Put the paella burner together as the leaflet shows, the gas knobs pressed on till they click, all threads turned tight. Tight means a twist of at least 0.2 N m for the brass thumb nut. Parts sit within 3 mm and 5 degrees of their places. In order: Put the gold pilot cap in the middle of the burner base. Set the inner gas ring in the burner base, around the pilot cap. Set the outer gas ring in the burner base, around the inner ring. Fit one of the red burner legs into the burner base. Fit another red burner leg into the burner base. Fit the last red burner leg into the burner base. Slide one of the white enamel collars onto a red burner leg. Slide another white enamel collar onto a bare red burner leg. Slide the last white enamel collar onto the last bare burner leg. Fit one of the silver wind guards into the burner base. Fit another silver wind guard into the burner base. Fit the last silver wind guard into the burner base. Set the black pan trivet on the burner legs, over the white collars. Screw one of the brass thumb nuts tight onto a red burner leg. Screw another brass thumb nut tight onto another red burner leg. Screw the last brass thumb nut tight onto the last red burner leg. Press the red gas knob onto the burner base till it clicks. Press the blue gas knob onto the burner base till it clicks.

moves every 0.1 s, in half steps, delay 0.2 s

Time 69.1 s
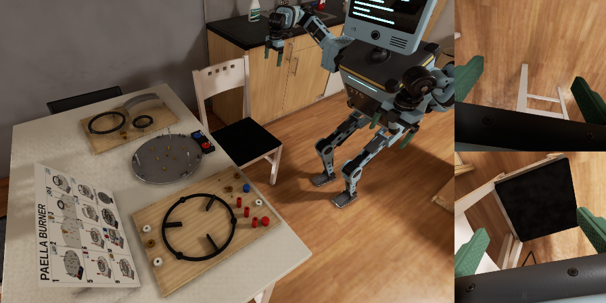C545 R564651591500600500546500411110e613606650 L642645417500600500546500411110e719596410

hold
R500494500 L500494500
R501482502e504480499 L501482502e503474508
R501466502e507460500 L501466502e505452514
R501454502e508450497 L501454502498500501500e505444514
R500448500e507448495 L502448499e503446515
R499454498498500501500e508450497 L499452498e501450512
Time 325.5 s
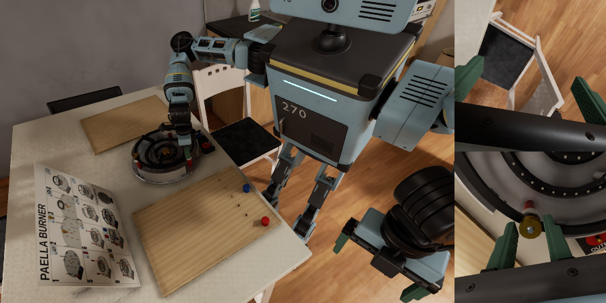C545 R456684437500600501474499597033e457597506 L565619293500600501572501431110e637545316

R499498498500434500500
R500500500500478500467
L500500500
hold
hold
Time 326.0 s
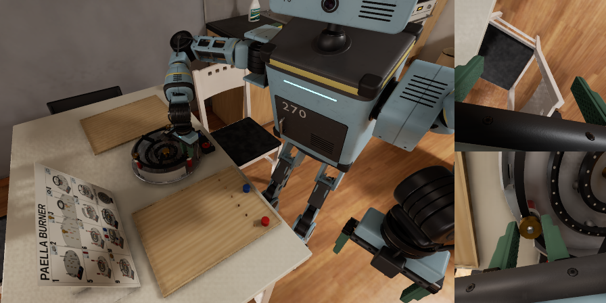C545 R456684437500600501422499563025e457596506 L565619293500600500572501431110e637545316

R500500500500508500500
R500500500500546500500
R500500500500588500500
R500500500498604501500
R500500500498606501500e500498500
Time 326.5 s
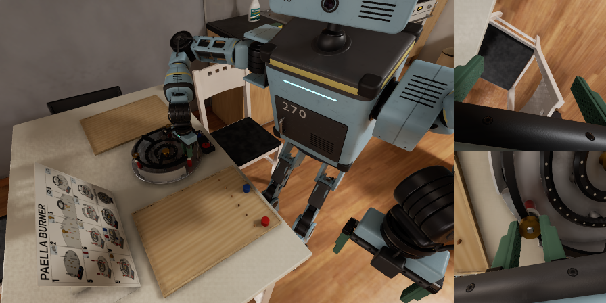C545 R456684437500600501440499580024e457596506 L565619293500600500572501431110e637545316

R502500499498608501500
R502500499498608501500
R502500499498608501500
R502500499498608501500
R502500499498608501500e500498500
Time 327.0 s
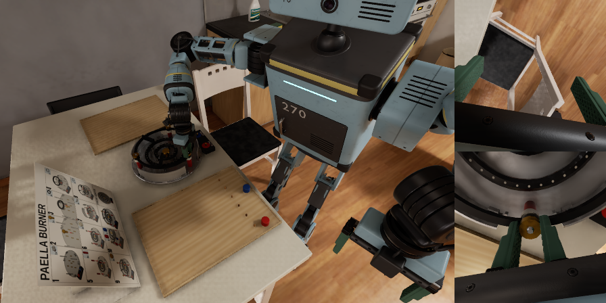C545 R456684437500600501538499593024e457597506 L565618293500600500572501431110e637545316

R502500499498606501500
R502500499498608501500
R502500499498608501500
R502500499498608501500
R502500499498608501500e500498500
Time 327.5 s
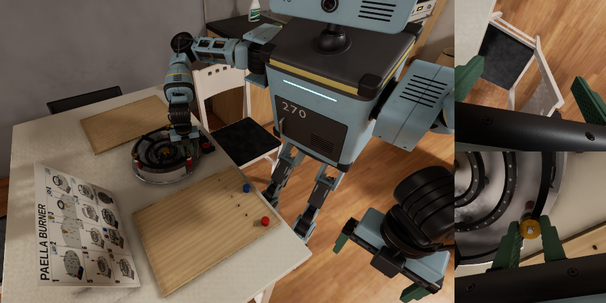C545 R456684437500600501599500515024e457598506 L565619293500600501572501431110e637545316

R502500499498606501500
R500500500499608503500
R500500500499608503500
R500500500500604500500
R500500500500590500500
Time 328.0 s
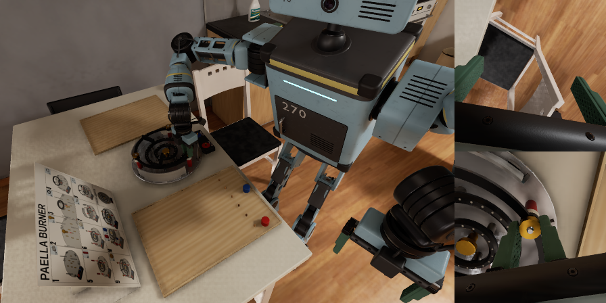C545 R456684437500600501563501422024e457598507 L565619293500600500572501431110e637545316

R500500500500572500500e499496498
R500500500500554500500
R500500500500540500500
R500500500500524500500
hold
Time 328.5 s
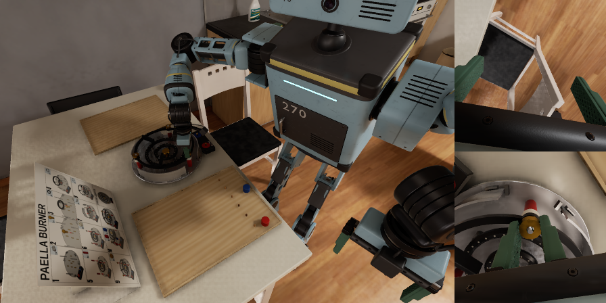C545 R456684437500600501500501400024e457598507 L565618293500600500572501431110e637545316

hold
R500500500500504500512
hold
hold
hold
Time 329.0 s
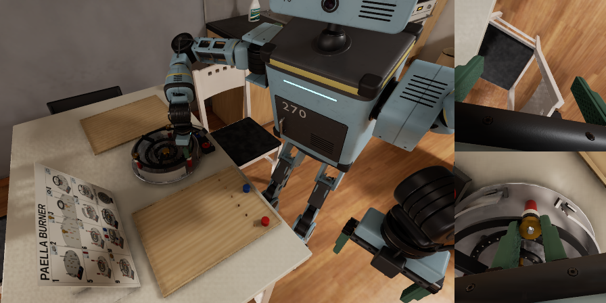C545 R456684437500600501493501400033e457599507 L565619293500600500572501431110e637545316

R499498498
R503482498500498500500
R510464490500494500500
R534466469500492500500
R562478445500490500503
R577496429500490500500e468506415
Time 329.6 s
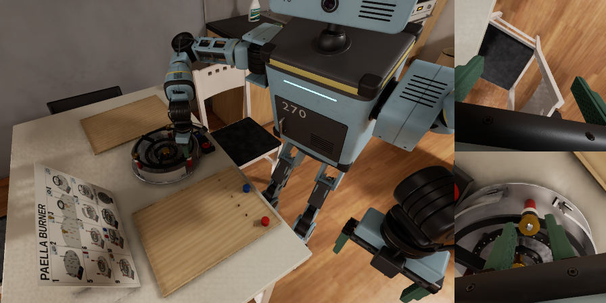C545 R457680436500600501494501400037e457598507 L565618293500600500572501431110e637545316

R583512423502490499500
R583516423500488500500
R586518423499488498500
R586518423499488498500e496524379
R584518422500488500503e505522375
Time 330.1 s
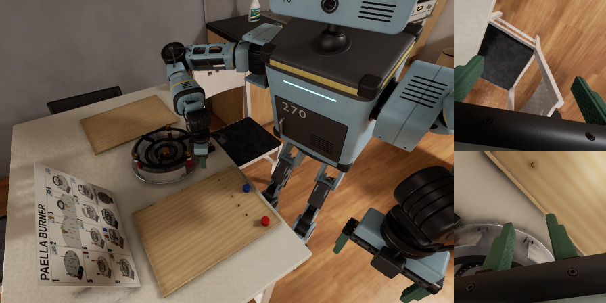C545 R478680417500600501504501400040e450601484 L565619293500600500572501431110e637545316

R584518422500488500500e516526377
R586518423499488498503e525530382
R584516422497488499500e536528387
R584518422498490501500e547528392
R583516423500490500500e555526396
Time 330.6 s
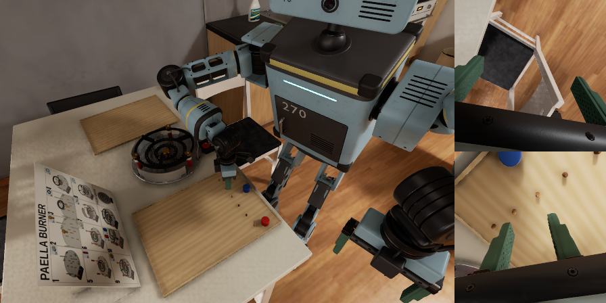C545 R501685395500600502516501401043e452608449 L565619293500600500572501431110e637545316

R584518425499488498500e560524405
R582518426497488499503e564522414
R576514430497490499500e567518424
R558512450500492500500
R536506468500494500500
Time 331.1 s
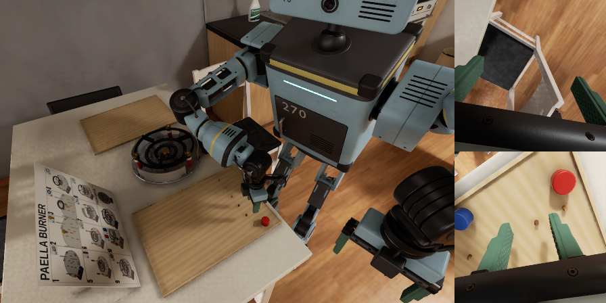C545 R524690373500600501526501403046e468615421 L565618293500600500572501431110e637545316

R516504484
hold
hold
hold
R499512498
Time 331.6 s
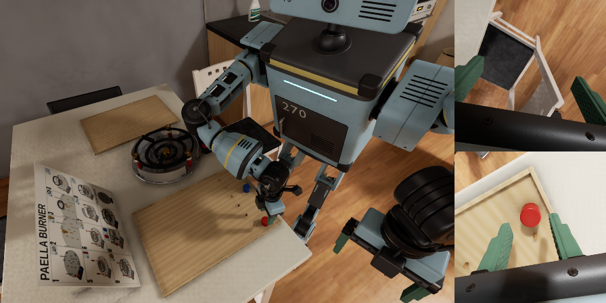C545 R533692365500600501530501405046e477618412 L565619293500600500572501431110e637545316

R499524498
R499530498497500499500
R499532498
R498530501500500500500
R500522500
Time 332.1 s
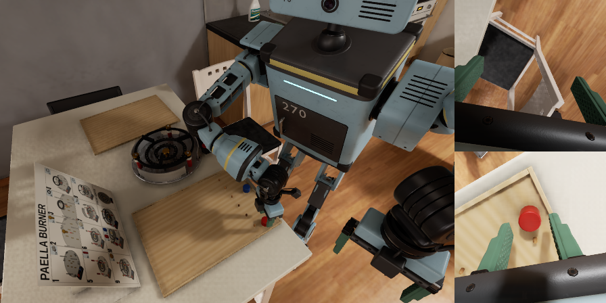C545 R533696364500600500530500405046e477620413 L565619293500600501572501431110e637545316

R500512500
hold
hold
R500500500500500500460
R500500500500500500460
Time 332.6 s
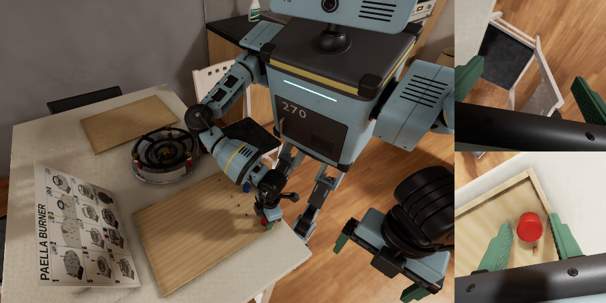C545 R533701365500600500530500405046e478623413 L565619293500600500572501431110e637545316

R500500500500500500460
R500500500500500500469
hold
hold
R498480501e492482498
R491460508
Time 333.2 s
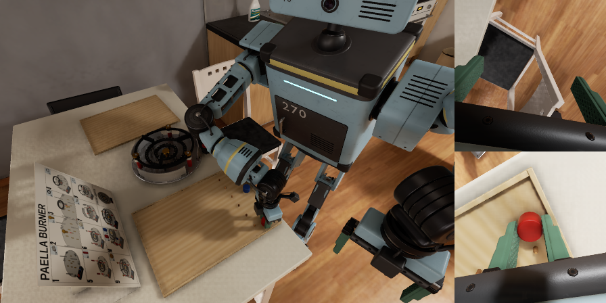C545 R533701364500600500530500405029e478623413 L565619293500600500572501431110e637545316

R471454528
R448460551
R428476567e433474571
R419494580e431478587
R418500586e436480598
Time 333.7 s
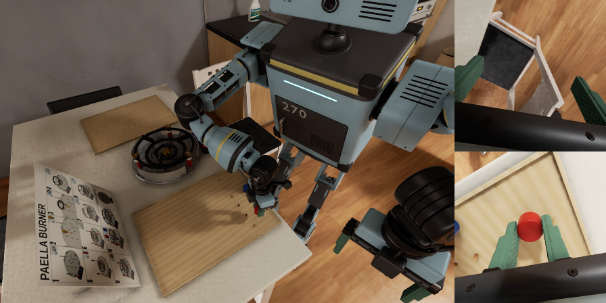C545 R525691372500600500530500405029e470617419 L565619293499600501572501431110e637545316

R421500589e444480605
R425498591e452478609
R431500597e461480615
R434500597e471478620
R436500601e483476626
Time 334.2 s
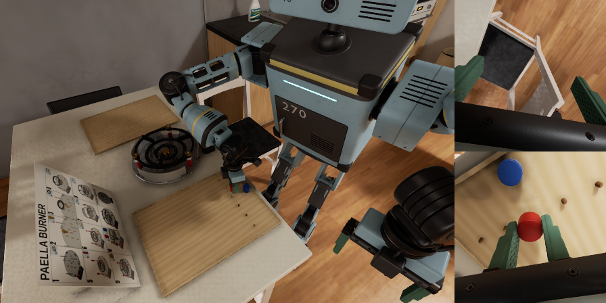C545 R503691398500600500530499405029e454611447 L565619293500600501572501431110e637545316

R440500603e494476631
R443500603e506476635
R449500606e520476637
R453498608e534474640
R456500611e550476638
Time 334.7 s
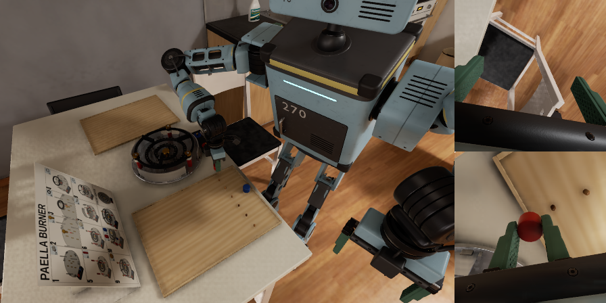C545 R486691427500600500530500405029e450605483 L565619293500600501572501431110e637545316

R460500611
R463500608
R469500602
R476500578
R484500550
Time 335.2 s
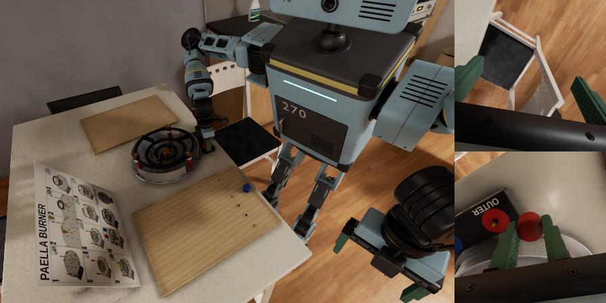C545 R476691458500600500530500405029e466598521 L565618293499600501572501431110e637545316

R491500526
hold
hold
hold
hold
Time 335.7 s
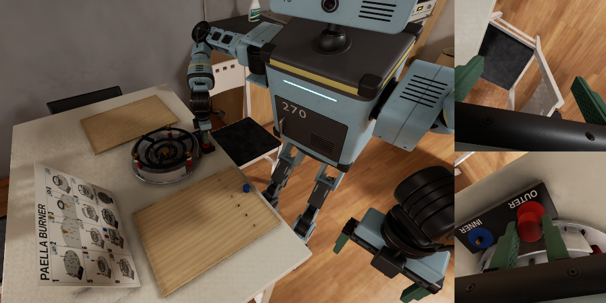C545 R473690467500600500530500405029e477595532 L565619293500600501572501431110e637545316

hold
R502504499
R502508499
R501510497
R502512499
R500512500
R500510500
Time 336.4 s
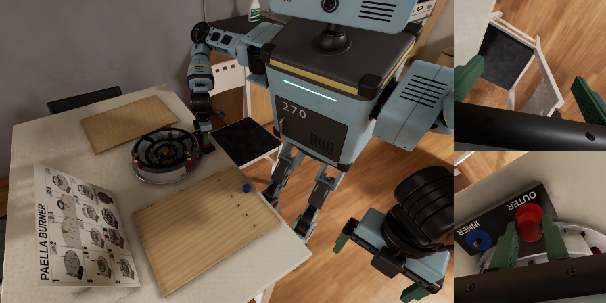C545 R473692467500600500530500405029e475595531 L565619293500600500572501431110e637545316

R500510500
R500512500
R502512499
R502510499
R502510499
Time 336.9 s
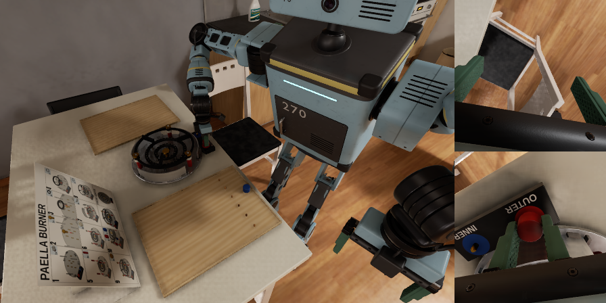C545 R473695467500600501530501405029e474596530 L565618293500600500572501431110e637545316

R502512499
R502514499
R502518499
hold
hold
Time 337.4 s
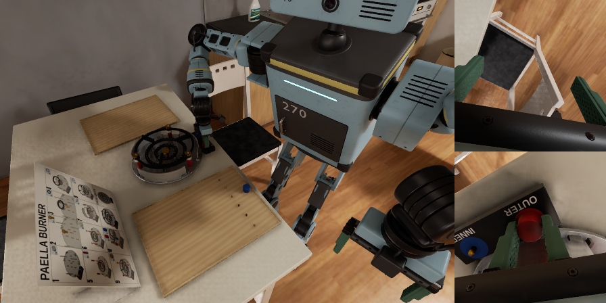C545 R473697467499600501531501405029e473596528 L566618293499600500572501431110e637545316

hold
R502504499
R502498499
R502496499
hold
hold
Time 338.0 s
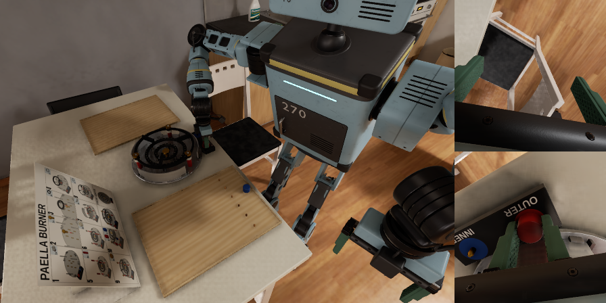C545 R473697467500600501531501405029e473596528 L565619293500600500572501431110e637545316

hold
R500500500500500500500
hold
hold
hold
R500500500500500500511
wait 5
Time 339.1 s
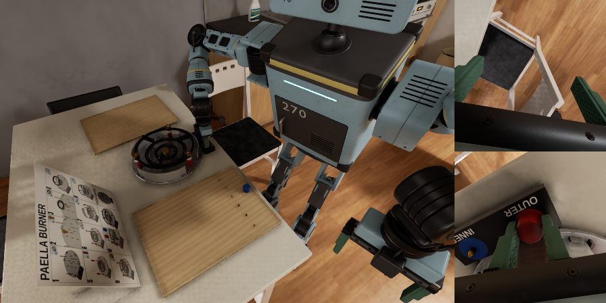C545 R473697467500600501531501405029e472596528 L565618293500600500572501431110e637545316

R500498500
R501484497
R503464493500500500503
R508456465500496500500
R517460430500490500503
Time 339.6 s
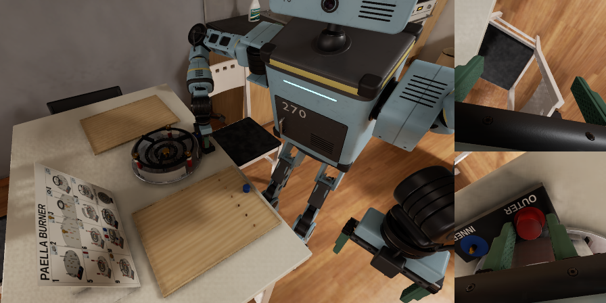C545 R473695467500600501531501405043e473596529 L565619293500600500572501431110e637545316

R526476404500488500500
R535496393500486500500
R546506390500486500500e425528367
R555508394500486500500
R564506399500484500500
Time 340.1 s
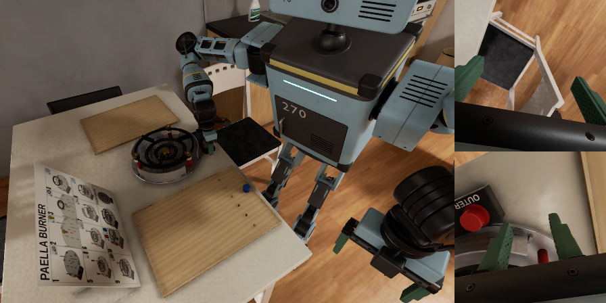C545 R479688444500600501540501408046e461600514 L565619293500600500572501431110e637545316

R572508404499484498500e473534356
R579506411499486498500e487532355
R587506418500486500500e502534360
R591506427500486500500e517536367
R589506436499486498500e529534380
